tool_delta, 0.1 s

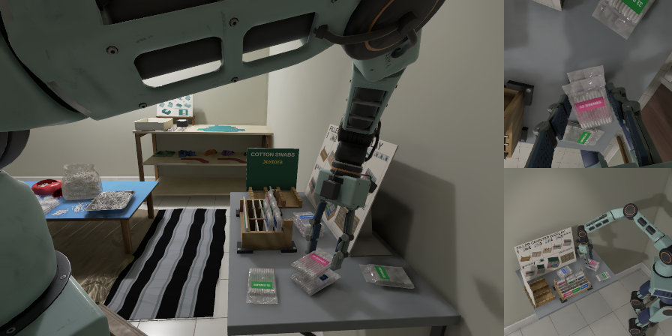R 172 340 495, -19 97 -16, 61 -1 -79, 56. Base. Camera 400, 1 28 96, 100 -3 0

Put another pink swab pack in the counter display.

R489485453495508504498 B500500500
